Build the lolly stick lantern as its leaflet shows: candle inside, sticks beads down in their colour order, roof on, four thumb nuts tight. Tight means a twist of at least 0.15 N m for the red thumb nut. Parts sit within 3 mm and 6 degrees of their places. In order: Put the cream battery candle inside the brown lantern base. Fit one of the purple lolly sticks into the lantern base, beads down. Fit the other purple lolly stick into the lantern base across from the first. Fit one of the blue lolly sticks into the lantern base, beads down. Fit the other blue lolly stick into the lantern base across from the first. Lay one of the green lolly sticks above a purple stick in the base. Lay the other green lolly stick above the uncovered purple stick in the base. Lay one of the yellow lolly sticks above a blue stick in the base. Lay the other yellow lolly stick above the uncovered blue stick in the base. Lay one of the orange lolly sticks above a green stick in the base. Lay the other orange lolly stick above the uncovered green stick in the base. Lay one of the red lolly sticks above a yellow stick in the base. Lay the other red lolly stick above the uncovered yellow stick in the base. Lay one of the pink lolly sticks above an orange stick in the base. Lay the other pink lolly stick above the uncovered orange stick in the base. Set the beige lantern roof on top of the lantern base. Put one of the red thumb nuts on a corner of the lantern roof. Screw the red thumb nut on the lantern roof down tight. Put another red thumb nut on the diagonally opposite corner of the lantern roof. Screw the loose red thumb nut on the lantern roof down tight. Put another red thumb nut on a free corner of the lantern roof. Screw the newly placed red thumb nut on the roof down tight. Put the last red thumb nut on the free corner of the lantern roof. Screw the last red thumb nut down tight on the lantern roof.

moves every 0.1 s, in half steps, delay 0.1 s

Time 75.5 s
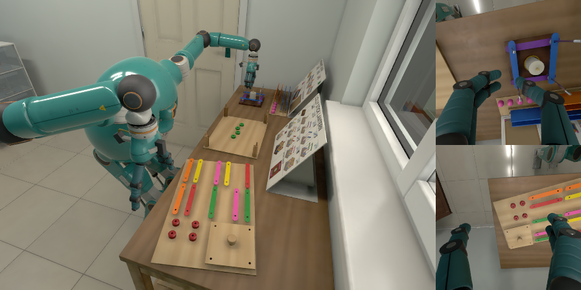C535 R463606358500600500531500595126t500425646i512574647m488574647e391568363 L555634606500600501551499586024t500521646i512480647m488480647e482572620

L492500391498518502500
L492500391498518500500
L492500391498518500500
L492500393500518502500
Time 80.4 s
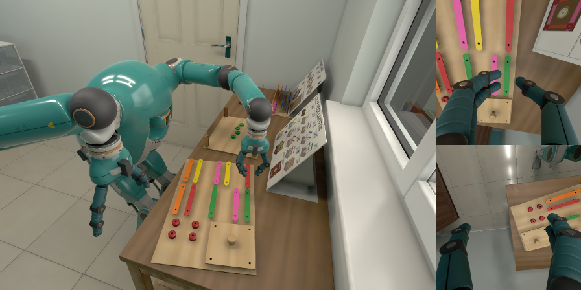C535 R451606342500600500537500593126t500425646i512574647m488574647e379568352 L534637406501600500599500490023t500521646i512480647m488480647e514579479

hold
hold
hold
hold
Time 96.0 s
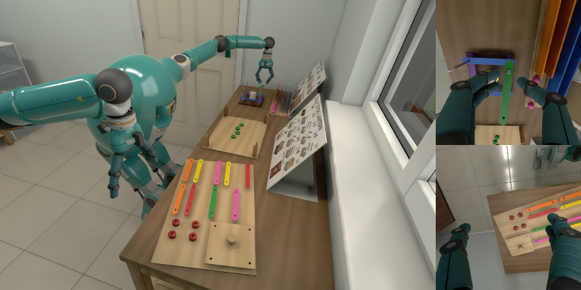C535 R449606367500600500538500592126t500425646i512574647m488574647e378568376 L580635629500600500595500468029t500524646i512477647m488477646e506576615

hold
L500506498513500496500t500498500i500502500m500501500
L499512496524500492500t500495498i500504499m500503499
L499514496531500490500t500498500i500501500m500501500
L499516496533498488500t500496499i500503499m500503499
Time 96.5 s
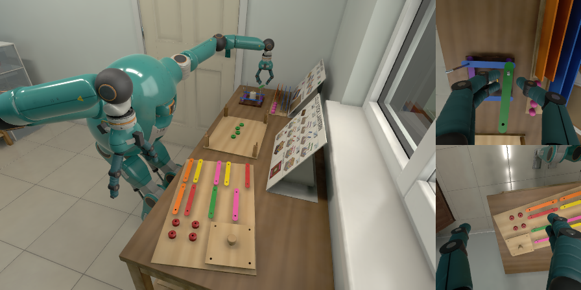C535 R449606367500600500538500592126t500425646i512574647m488574647e378568376 L580637629504599512595500468025t500521645i512479646m488479646e504575617

L499518496529498489500t500501500i500501500m500500501
L498518498522500492500t500497499i500503499m500503499
L500518498513500496500t500502501i500499501m500500501
L500516500
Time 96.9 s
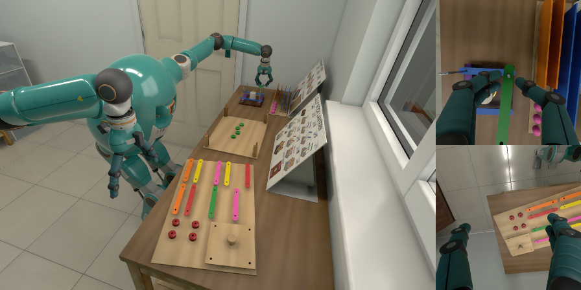C535 R449606367500600500538500592126t500425646i512574647m488574647e378568376 L580641628511594531595500468022t500520644i512481646m488480646e500574619

L500510500t500502501
hold
hold
Lt500496500i500505500m500505500
Lt500495500i500506500
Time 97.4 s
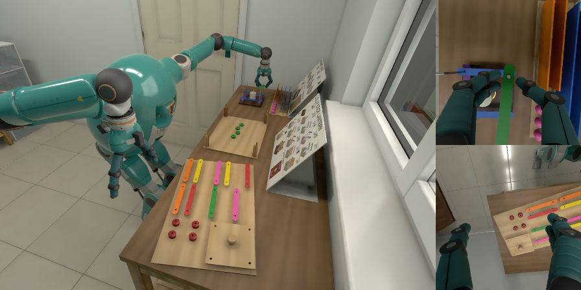C535 R449606367500600500538500592126t500425646i512574647m488574647e378568376 L580642629511594532595500469025t500521645i512479647m488480647e500575619

Lm500506500
Lt500495500i500506500m500506500
Lt500495500i500501500m500506500
Lt500499500m500506500
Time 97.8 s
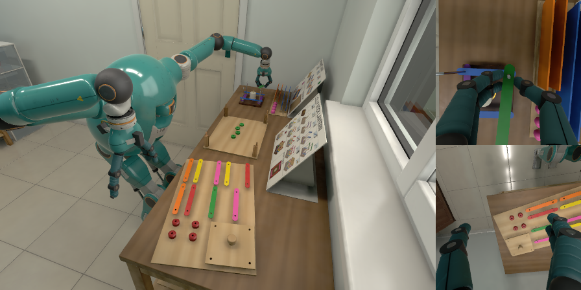C535 R449606367500600500538500592126t500425646i512574647m488574647e378568376 L580642629511594532595500469013t500516646i512485647m488486647e500575619

Lt500501500m500506500
Li500501499m500506500
Lt500498499i500503499m500501499
Lt500494498i500505498m500502498
Lt500492497i500507498m500504497
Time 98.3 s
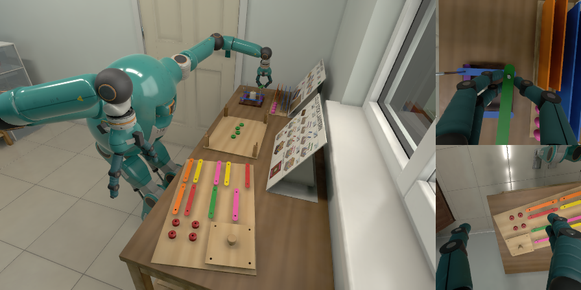C535 R449606367500600500538500592126t500425646i512574647m488574647e378568376 L580642629511594532595500469011t500517646i512484647m488492647e500575619

L500500500
hold
Lm500503499
hold
Li500507498
Lt500493498
L500500500
L500504500493500503500m500503499
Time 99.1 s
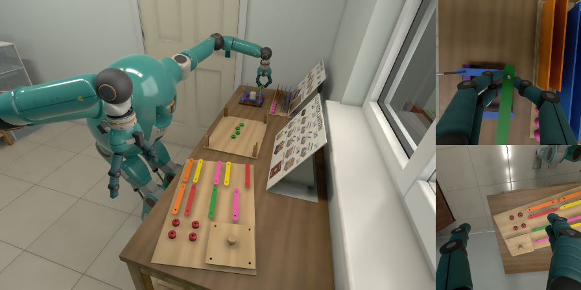C535 R449606367500600500538500592126t500425646i512574647m488574647e378568376 L580643629511594532595500468008t500514645i512485647m488493646e500575619

L500510500487500504500t500493497
L502514502483500505500i500508497m500503499
L502518502482500507500
L502518502483500505500i500509497
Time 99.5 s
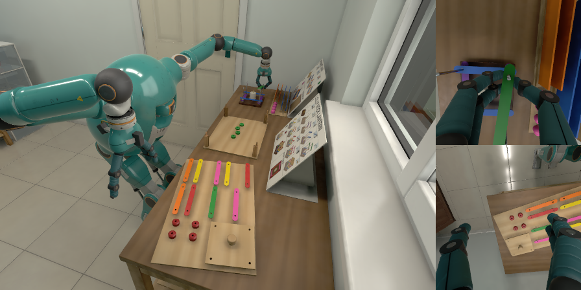C535 R449606367500600500538500592126t500425646i512574647m488574647e378568376 L580645629507597522595500469006t500513645i512485647m488494645e502575619

L502518502483500505500t500494498m500503499
L502518502483502505500i500509497
L502518502482502507500
L502518502482500507500
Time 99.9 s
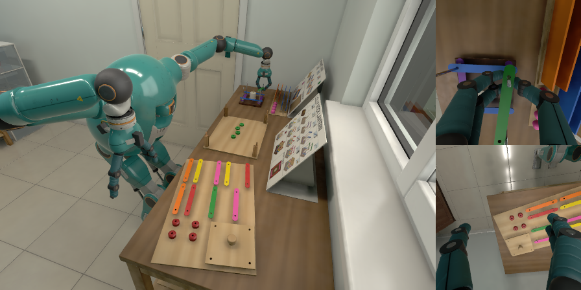C535 R449606367500600500538500592126t500425646i512574647m488574647e378568376 L580648629504599510595500468005t500512644i512486647m488495645e504577617

L502520502485500505500
L502522502489500502500
L500524502496500501500e509504494
L500518500t500497499i500503499m500502499
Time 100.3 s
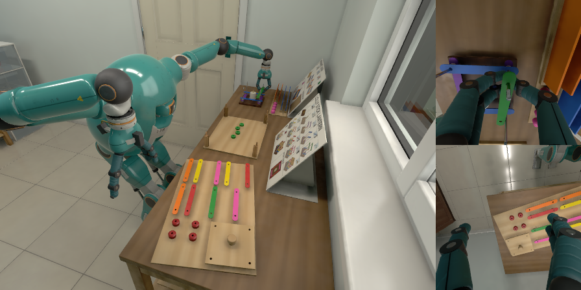C535 R450606367500600500538500592126t500425646i512574647m488574647e378568376 L580653629500600500595500468000t500508643i512491645m488496645e507580615

L500510498
L500506498t500502500i500498500m500498500
Lt500509502i500493502m500490502
Lt500513503i500489502m500485502
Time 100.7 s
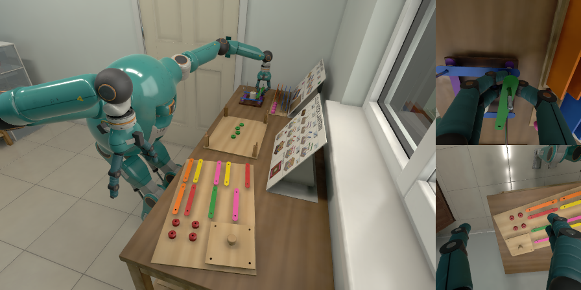C535 R449606367500600500538500592126t500425646i512574647m488574647e378568376 L580655629500600500595500468000t500508643i512491645m488496645e508580615

Lm500486502
Lt500507501
hold
hold
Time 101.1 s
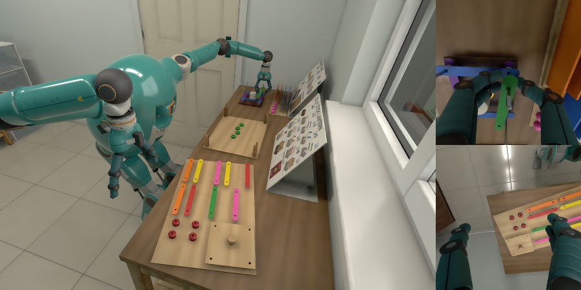C535 R449606367500600500538500592126t500425646i512574647m488574647e378568376 L580655629500600500595500468021t500520646i512481647m488481647e508580615

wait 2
Lt500504500i500496500m500496500
hold
L500498500502500500500
L500494500504502499500
L498488500509506498500
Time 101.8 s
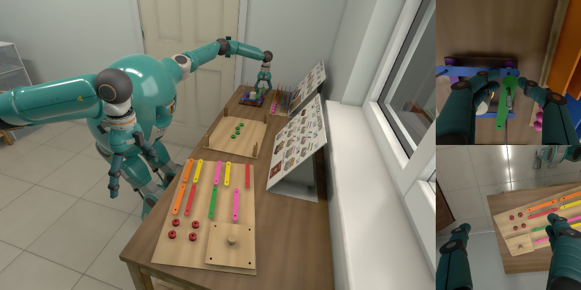C535 R449606367500600500538500592126t500425646i512574647m488574647e378568376 L580655629500600501595500468030t500524645i512477647m488477647e508580615

L498484498511508496500
L498480498513508494500
L498480498513510494500
L498480500513510496500
